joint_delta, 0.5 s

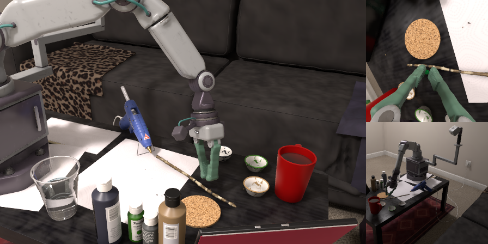R joints -22 68 76 -34 34 0, 513 133 53, 23 -25 -94, -73 59 -33, 8. Camera 678 -470 502, -33 83 -45, 92 38 3

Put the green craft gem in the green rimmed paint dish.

R455524435420498203499
